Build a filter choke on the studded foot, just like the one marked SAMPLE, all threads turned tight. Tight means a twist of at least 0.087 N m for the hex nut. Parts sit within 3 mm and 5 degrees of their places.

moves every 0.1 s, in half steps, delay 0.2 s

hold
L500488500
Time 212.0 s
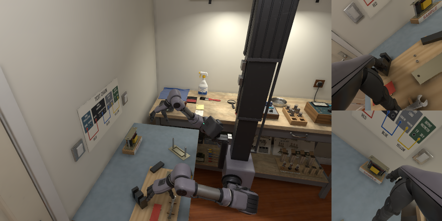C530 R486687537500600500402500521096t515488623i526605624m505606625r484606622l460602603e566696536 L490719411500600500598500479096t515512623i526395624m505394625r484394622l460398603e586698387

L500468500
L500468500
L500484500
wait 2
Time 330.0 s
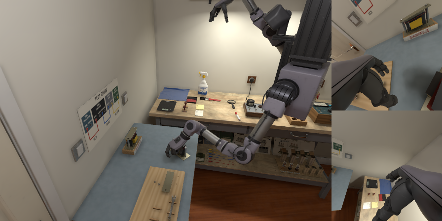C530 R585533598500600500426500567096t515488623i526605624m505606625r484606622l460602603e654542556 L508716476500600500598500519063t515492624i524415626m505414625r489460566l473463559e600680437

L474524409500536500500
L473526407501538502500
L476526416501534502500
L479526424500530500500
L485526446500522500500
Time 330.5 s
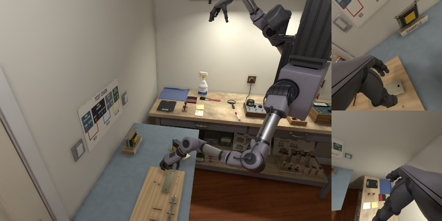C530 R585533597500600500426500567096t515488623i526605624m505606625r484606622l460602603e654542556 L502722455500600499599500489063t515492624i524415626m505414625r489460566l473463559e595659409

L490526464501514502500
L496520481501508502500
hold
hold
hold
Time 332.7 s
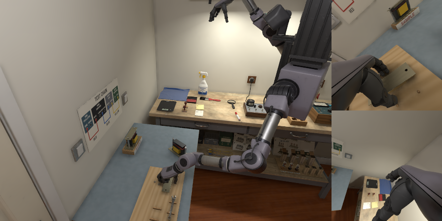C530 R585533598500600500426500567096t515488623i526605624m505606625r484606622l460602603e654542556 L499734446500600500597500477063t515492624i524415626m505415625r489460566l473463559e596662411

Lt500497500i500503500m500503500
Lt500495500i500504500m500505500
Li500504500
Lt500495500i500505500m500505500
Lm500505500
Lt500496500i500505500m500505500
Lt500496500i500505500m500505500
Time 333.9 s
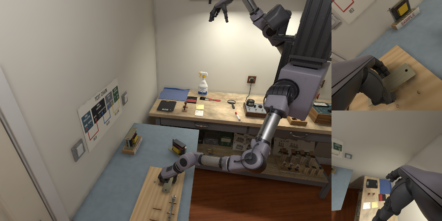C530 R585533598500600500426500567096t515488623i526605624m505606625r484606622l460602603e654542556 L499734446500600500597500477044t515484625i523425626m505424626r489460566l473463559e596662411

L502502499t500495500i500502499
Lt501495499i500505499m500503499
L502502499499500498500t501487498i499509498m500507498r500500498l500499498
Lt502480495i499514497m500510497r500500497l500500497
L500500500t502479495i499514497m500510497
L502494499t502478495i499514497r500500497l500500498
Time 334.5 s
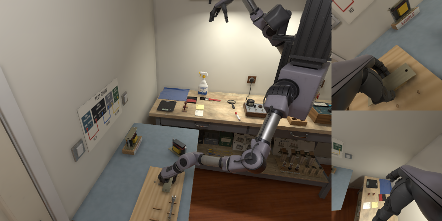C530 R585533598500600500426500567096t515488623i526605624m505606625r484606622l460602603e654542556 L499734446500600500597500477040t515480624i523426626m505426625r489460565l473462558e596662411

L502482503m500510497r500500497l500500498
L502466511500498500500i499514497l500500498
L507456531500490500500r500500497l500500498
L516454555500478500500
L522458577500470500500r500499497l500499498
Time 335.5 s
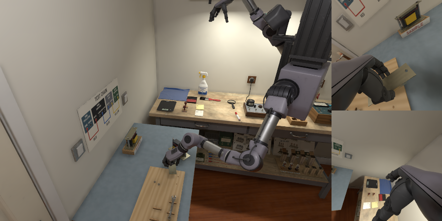C530 R585533598500600500426500567096t515488623i526605624m505606625r484606622l460602603e654542556 L507718473500600500599500514039t515480624i523427626m505426625r488459557l473461552e599674426

L528468599499462498500m500509498r500498499l500499499
L527468598499464498500
L527470598499464498500
L527474598499464498500
L525482590499468498500
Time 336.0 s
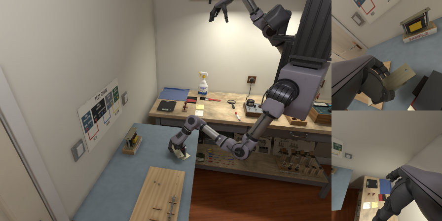C530 R585533598500600500426500567096t515488623i526605624m505606625r484606622l460602603e654542556 L514710495500600500590500544039t515480624i523427626m505426625r488457555l472460551e602686463

L522492580500470500500
L516506558498476501500
L510520533500484500500
L505524513499492498500
hold
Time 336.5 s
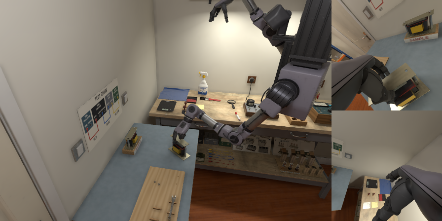C530 R585533598500600500426500567096t515488623i526605624m505606625r484606622l460602603e654542556 L519710513500600500577500564039t515480624i523427626m505426625r488457555l472460551e605683487

hold
hold
hold
L498500501
hold
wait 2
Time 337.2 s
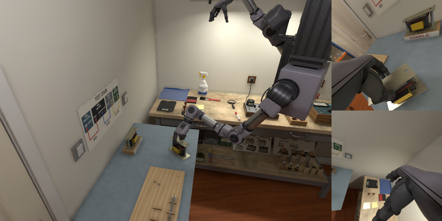C530 R585533598500600500426500567096t515488623i526605624m505606625r484606622l460602603e654542556 L519712513501600499576500565039t515480624i523427626m505426625r488457555l472460551e605683487

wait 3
L499502498
L499506498
L497508499
L497508499
L498506501
L500506500
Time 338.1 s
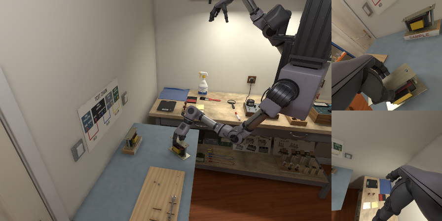C530 R585533598500600500426500567096t515488623i526605624m505606625r484606622l460602603e654542556 L519713513501600500576500565039t515480624i523427626m505426625r488457555l472460551e605683487

L500504500
L500502500
L500502500
L500504500
L500506500
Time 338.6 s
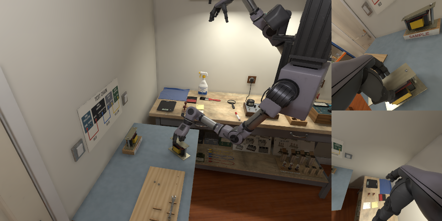C530 R585533598500600500426500567096t515488623i526605624m505606625r484606622l460602603e654542556 L519715513501600499576500565039t515480624i523427626m505426625r488457555l472460551e605683487

L500508500
L500508500
L500508500
L500498500
hold
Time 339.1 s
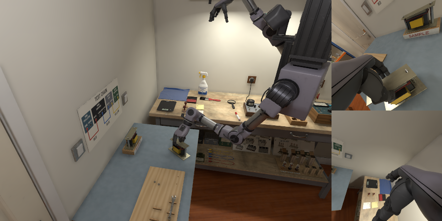C530 R585533598500600500426500567096t515488623i526605624m505606625r484606622l460602603e654542556 L519716513501600500576500565039t514480624i523427626m505426625r488457555l472460551e606683486

hold
hold
hold
hold
L500494500
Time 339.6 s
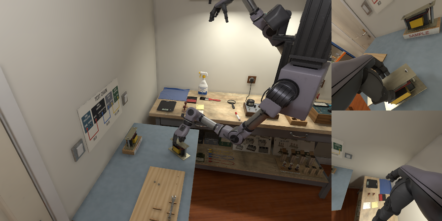C530 R585533598500600500426500567096t515488623i526605624m505606625r484606622l460602603e654542556 L519716513501600499576500565039t515480624i523427626m505426625r488457555l472460551e606683487

L500490500
L500488500
L500488500
hold
hold
hold
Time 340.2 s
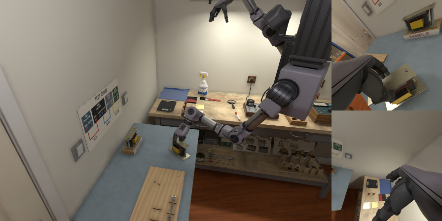C530 R585533598500600500426500567096t515488623i526605624m505606625r484606622l460602603e654542556 L519714513501600500576500565039t515480624i523427626m505426625r488457555l472460551e605683487

hold
hold
hold
hold
hold
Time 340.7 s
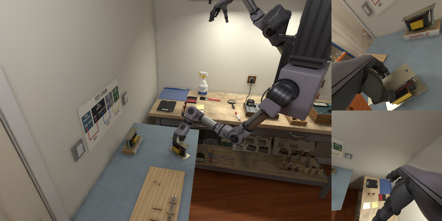C530 R585533598500600500426500567096t515488623i526605624m505606625r484606622l460602603e654542556 L519714513501600499576500565039t515480624i523427626m505426625r488457555l472460551e605683487

hold
L498498501501498502500
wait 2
L500502500
L500504500
L500504500
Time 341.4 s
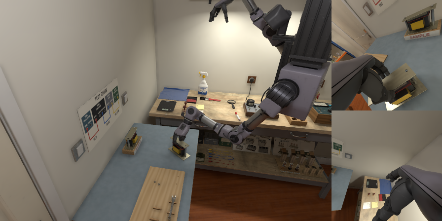C530 R585533598500600500426500567096t515488623i526605624m505606625r484606622l460602603e654542556 L519714513500600500576500565039t514480624i523427626m505426625r488457555l472460551e605683487

L500502500
L500504500
L500506500
L500508500
L498508501
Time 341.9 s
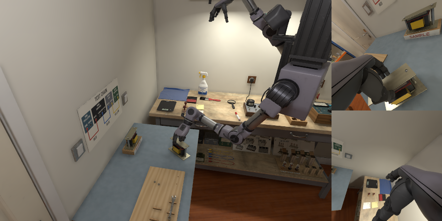C530 R585533598500600500426500567096t515488623i526605624m505606625r484606622l460602603e654542556 L519715513500600500576500566039t515480624i523427626m505426625r488457555l472460551e606683487

L500506500
L500504500
L500504500
hold
L500504500502500499500
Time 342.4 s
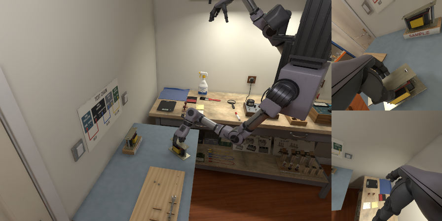C530 R585533598500600500426500567096t515488623i526605624m505606625r484606622l460602603e654542556 L519717513500600500576500566039t514480624i523427626m505426625r488457555l472460551e606683486

L500498500
L500498500500500500500
hold
hold
hold
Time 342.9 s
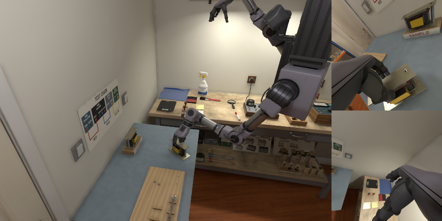C530 R585533598500600500426500567096t515488623i526605624m505606625r484606622l460602603e654542556 L519717513500600500576500566039t515481624i523427626m505426625r488457555l472460551e606683486

hold
Lt502489498i500507499m500505499
Lt500501500i500501500m500501500
Li500499500m500499500
hold
Lt500499500i500499500m500499500
Lt500501500i500499500m500499500
Lt500504500i501495500m500495500
Lt501508500i501492500m500492500r500502505l500501504
Lt501510500i501490500m500489500r500503506l500501505
Lm500493500r500502507l500501506
Lt500504500r500501506l500501505
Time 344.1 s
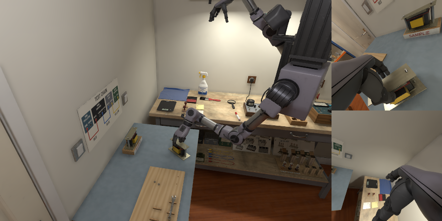C530 R585533598500600500426500567096t515488623i526605624m505606625r484606622l460602603e654542556 L519717513500600500576500566054t515488625i524419626m505419625r488458558l472461552e606683486

Lt500501500
Lr500501503l500501502
Ll500501501
L500496500r500500501
L500490500
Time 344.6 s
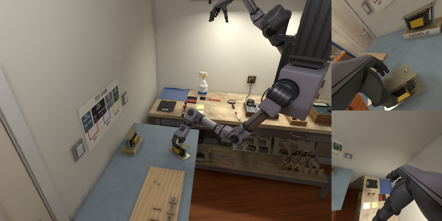C530 R585533598500600500426500567096t515488623i526605624m505606625r484606622l460602603e654542556 L519717513500600500576500566064t515493625i524414626m505414625r489460566l473462559e606683486

L500482500
L500470500
L499462498
L497458499
L500466500
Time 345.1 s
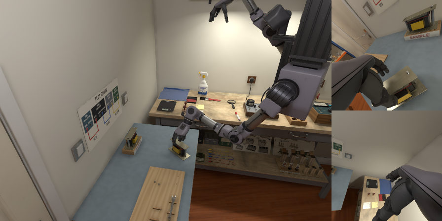C530 R585533598500600500426500567096t515488623i526605624m505606625r484606622l460602603e654542556 L519711513500600500576500566064t515493625i524414626m505414625r489460566l473463559e605683487

L500482500
hold
L500500500
hold
Li500498500m500501500
Lt500504500i501494500m500512496
Lt500511500i501488500m500530482
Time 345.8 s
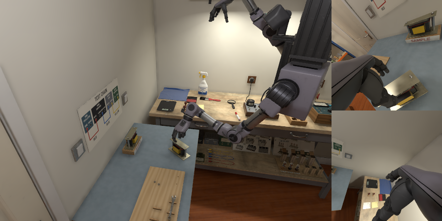C530 R585533598500600500426500567096t515488623i526605624m505606625r484606622l460602603e654542556 L519707513500600500576500566065t515493625i524413626m505414625r489460566l473463559e604682488

Lt500516499i501486500m500537463
Lt500515498i501487499m500529460
Lm500514471
Lm500504487
Lm500502493
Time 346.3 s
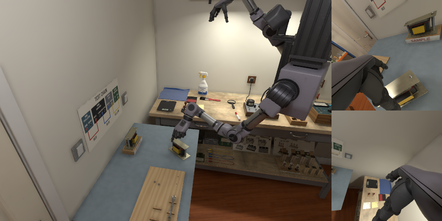C530 R585533598500600500426500567096t515488623i526605624m505606625r484606622l460602603e654542556 L519707513500600500576500566070t515511623i526396625m505456582r489460566l473463559e604682488

Lm500500495
hold
hold
hold
L489506477t500492502i500503501
L477512449t500488502i499507501
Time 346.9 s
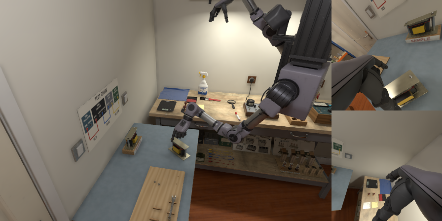C530 R585533598500600500426500567096t515488623i526605624m505606625r484606622l460602603e654542556 L519707513500600500576500566071t515512623i526396625m505456574r489460566l473463559e604682488

L466516423t500486501i499510500
L462518416t500487496i499510500
L457518407500502500500t500490492i499509496
L457520404t500490488i499509492
L457520404t500491487i499510488
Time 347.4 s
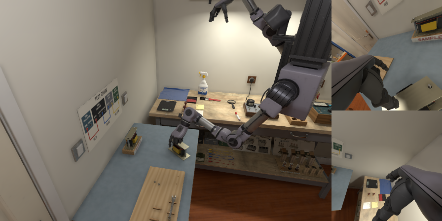C530 R585533598500600500426500567096t515488623i526605624m505606625r484606622l460602603e654542556 L511710497500600500576500565048t515495623i525408626m505456574r489460566l473463559e597683470

L457520404t500490491i499509487
L456520403500502500500t500490495i499510491
L456520403t500490499i499510496
L456522403t500494500i499510499
L457522407i499505500
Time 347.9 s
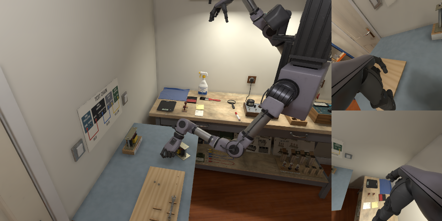C530 R585533598500600500426500567096t515488623i526605624m505606625r484606622l460602603e654542556 L499716469501600500577499564022t515478608i523427610m505456574r489460566l473463559e591678448

L459524411500502500500i499505500
L462528411
L468530426t500499500i500503500
L474534444t500498500
L484536465t500497500
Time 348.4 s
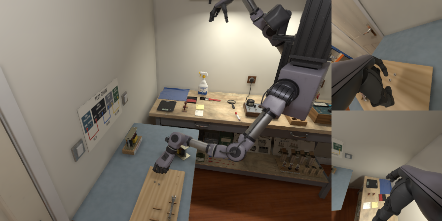C530 R585533598500600500426500567096t515488623i526605624m505606625r484606622l460602603e654542556 L489722448501600500577499563015t515475609i523434610m505456574r489460566l473463559e586671436

L494534485t501499499i500503499
L499524498t500500499i500501500
Lt500500499i500501499
Lt500499500i500499500
hold
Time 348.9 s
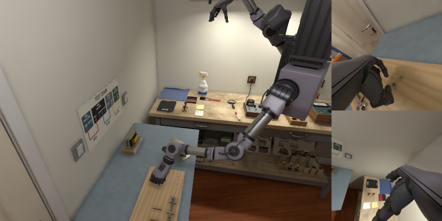C530 R585533598500600500426500567096t515488623i526605624m505606625r484606622l460602603e654542556 L486730442501600500577499563011t516473608i522437609m505456574r489460566l473463559e585671438

Li500499501
hold
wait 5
L500510500501490502500
L500520500499482503500
L501530502498486501500
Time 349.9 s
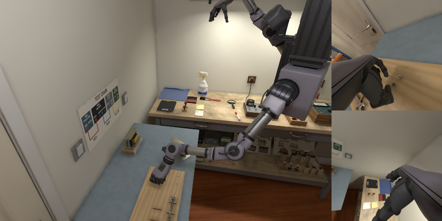C530 R585533598500600500426500567096t515488623i526605624m505606625r484606622l460602603e654542556 L486730442500600500576500565011t516472608i522436610m505456574r489460566l473463559e584671439

L500534500
L500528500
L500518500
L498512501
L500508500
